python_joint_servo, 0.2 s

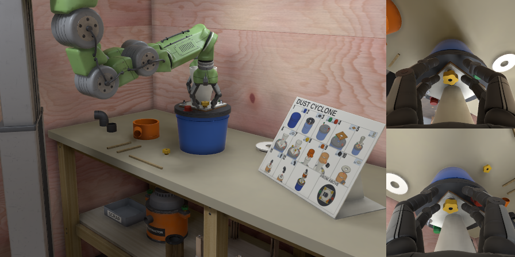R joints -32 19 75 11 49 -119 -94, 542 130 210, 5 21 -98, -98 22 0, 43, tips 18 -29 147, 18 29 147, -18 29 146, -18 -29 146. L joints 19 18 73 16 71 -148 -147, 568 317 210, -3 -20 -98, 98 -20 1, 43, tips 18 30 146, 18 -29 146, -18 -29 147, -18 29 147. Torso joints 716. Base. Camera 109 -1577 594, 21 94 -27, 98 -22 0
right.servo_j([-0.551, 0.330, 1.316, 0.193, 0.853, -2.073, -1.643])
right.gripper.move(0.043)
right.move_thumb(0.018, -0.029, 0.147)
right.move_index(0.018, 0.029, 0.147)
right.move_middle(-0.018, 0.029, 0.146)
right.move_ring(-0.018, -0.029, 0.146)
left.servo_j([0.328, 0.313, 1.276, 0.285, 1.237, -2.575, -2.562])
left.gripper.move(0.043)
left.move_thumb(0.018, 0.030, 0.146)
left.move_index(0.018, -0.029, 0.146)
left.move_middle(-0.018, -0.029, 0.147)
left.move_ring(-0.018, 0.029, 0.147)
torso.move(0.716)
base.move(0.000, 0.000, 0.000)

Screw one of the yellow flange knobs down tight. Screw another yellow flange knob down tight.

right.servo_j([-0.522, 0.476, 1.152, 0.187, 0.951, -2.153, -2.014])
right.move_ring(-0.018, -0.030, 0.146)
left.servo_j([0.343, 0.155, 1.434, 0.302, 1.158, -2.446, -2.256])
left.move_middle(-0.018, -0.030, 0.147)
left.move_ring(-0.018, 0.030, 0.147)
